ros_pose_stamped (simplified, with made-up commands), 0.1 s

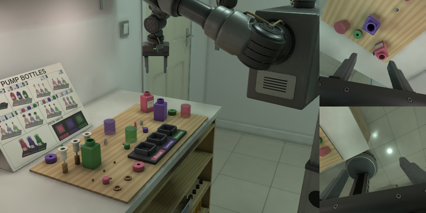R 489 -311 298, 0 0 -100, 0 -100 0, 110. L 614 43 229, 11 -16 -98, 79 61 -1, 66. Base. Camera -285 1118 595, 59 -72 -36, -77 -63 0
right_pose: {position: {x: 0.4887, y: -0.3109, z: 0.2984}, orientation: {x: 1.000, y: 0.000, z: 0.000, w: 0.000}}
right_gripper: {position: 0.1100}
left_pose: {position: {x: 0.6144, y: 0.0434, z: 0.2289}, orientation: {x: 0.438, y: 0.894, z: -0.046, w: 0.083}}
left_gripper: {position: 0.0661}
base: {forward: 0.0000, left: 0.0000, turn_left: 0.000}

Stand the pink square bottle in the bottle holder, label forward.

right_pose: {position: {x: 0.4883, y: -0.3117, z: 0.2983}, orientation: {x: 1.000, y: 0.000, z: 0.000, w: 0.000}}
left_pose: {position: {x: 0.6502, y: 0.0317, z: 0.1784}, orientation: {x: 0.594, y: 0.792, z: -0.087, w: 0.114}}
